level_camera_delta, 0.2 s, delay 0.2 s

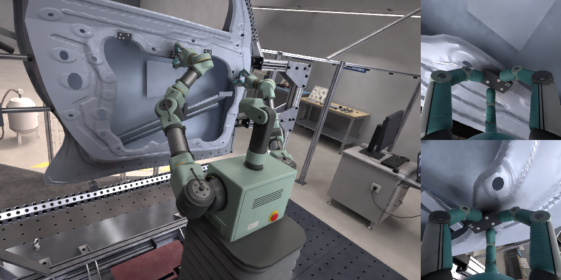R 210 239 1608, -61 3 79, 68 -49 55, 32, tips 0 -26 133, 19 11 132, -21 12 133. L -143 129 1340, -56 0 83, -41 87 -28, 32, tips 0 26 133, 20 -10 132, -21 -12 133. Base. Camera 1775, 6 38 92, 99 -15 0

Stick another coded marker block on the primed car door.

R498499499501502501485t500503498i499500499m503496498 L493500508500500500485t500496498i498501499m504504497
